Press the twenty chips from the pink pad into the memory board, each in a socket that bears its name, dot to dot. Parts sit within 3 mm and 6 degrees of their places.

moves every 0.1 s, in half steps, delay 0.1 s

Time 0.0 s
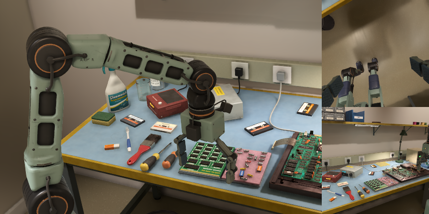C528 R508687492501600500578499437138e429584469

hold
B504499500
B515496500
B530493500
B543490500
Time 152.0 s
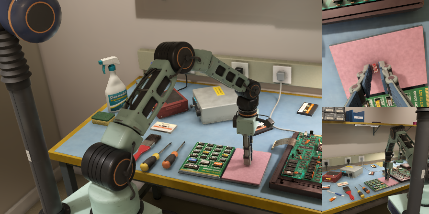C528 R551745590500600499465499406019e493625548

hold
hold
hold
hold
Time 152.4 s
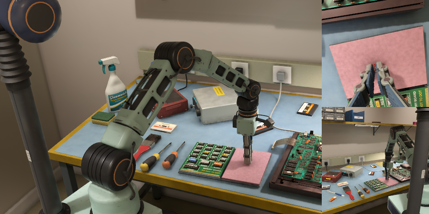C528 R551745590500600499466499406007e493625548

hold
hold
R500486500
R498472501
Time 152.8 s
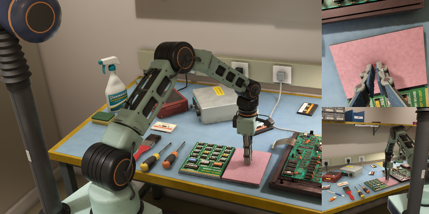C528 R551745590500600499466499406007e493625548

R485468504500502500500
R470476511
R450486517500502500500
R433496523500504500500
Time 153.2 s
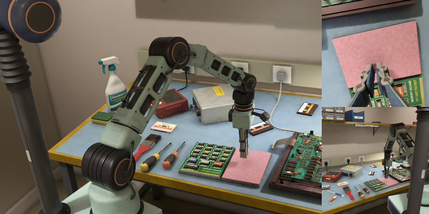C528 R547739592500600500465500406007e490621547

R419500527
R410500529498502501500
R406500529500502500500
R409500530500502500500
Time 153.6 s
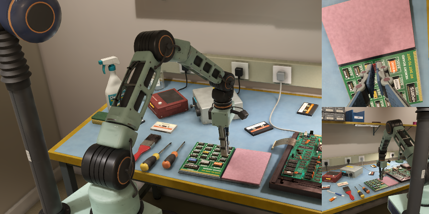C528 R528739598500600499463499407007e480616549

R425504524
R441512519498504501500
R463518512
R479516506
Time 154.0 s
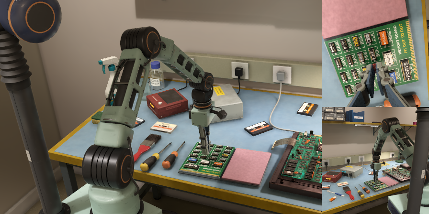C528 R513741603500600499461499408007e470614552

R491510502
hold
hold
hold
R500504500
